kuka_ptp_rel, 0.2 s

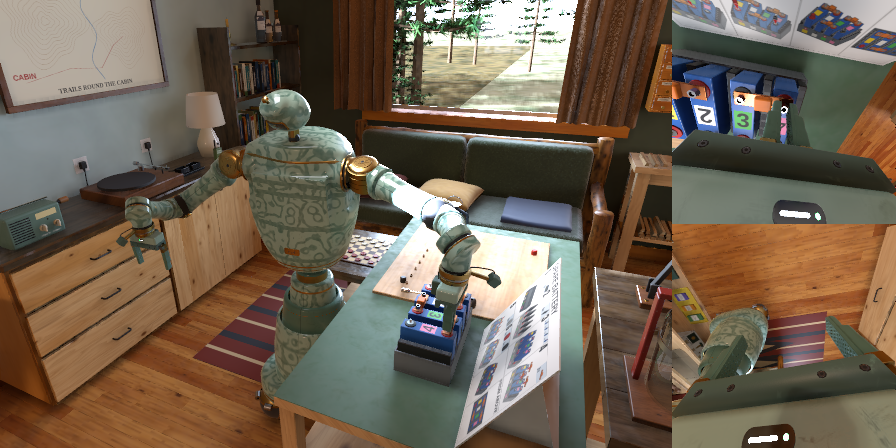R joints 13 52 6 116 164 165 124, 376 -430 49, -9 -1 -100, 0 -100 1, 110. L joints 79 63 -51 57 117 -128 -63, 520 589 150, 0 -2 -100, 99 -13 0, 9. Torso joints 307. Base. Camera 1414 668 802, -85 -34 -41, -36 93 -2

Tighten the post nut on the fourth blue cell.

R: PTP_REL {A1 0.07, A2 0.11, A3 -0.01, A4 0.05, A5 0.06, A6 0.10, A7 0.01}
L: PTP_REL {A1 0.29, A2 -0.14, A3 -0.17, A4 -0.24, A5 0.08, A6 -0.40, A7 -22.14}
L: GRIP(0.1)
